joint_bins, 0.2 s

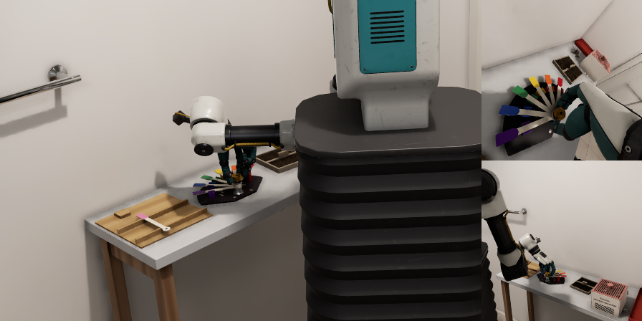R joints 4 12 87 -21 -108 114, 324 -414 52, 0 0 -100, -50 -87 0, 33, tips 15 23 124, 23 71 125, 6 71 125, -10 42 60, -22 39 55. Torso joints 445. Base. Camera 81 1389 840, 12 -92 -38, -99 -9 -9

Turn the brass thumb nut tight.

115 128 142 121 149 96 83 128 128 128 128 128 128 128 127 129 128 127 131 129 128 129 128 128 128 128
